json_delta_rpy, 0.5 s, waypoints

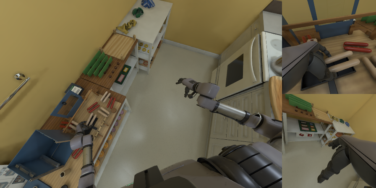R 384 -403 290, 0 0 -100, 100 0 0, 96, tips 15 -12 123, 26 105 124, 5 106 125, -16 106 122, -40 102 103. L 424 415 41, 31 -38 -87, -64 -76 10, 34, tips 15 -11 124, 23 -78 126, 5 -44 72, -11 -40 63, -27 -38 57. Base. Camera 213 -19 935, 34 -12 -93, -33 -94 0

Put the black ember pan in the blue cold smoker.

{"left": {"position": {"x": 1.6, "y": -1.4, "z": 6.2}, "rotation": {"roll": 1.7, "pitch": 1.8, "yaw": 0.0}, "grip": 0.20, "thumb": {"thumb_x": 0.1, "thumb_y": -4.2, "thumb_z": -0.1}, "index": {"index_x": 0.1, "index_y": 4.3, "index_z": -0.2}, "middle": {"middle_x": 0.0, "middle_y": 0.0, "middle_z": -3.1}, "ring": {"ring_x": 0.0, "ring_y": -0.5, "ring_z": -2.1}, "little": {"little_x": 0.0, "little_y": -1.0, "little_z": -1.8}}, "base": {"forward": -0.1, "left": 0.2, "turn_left": 0.0}}
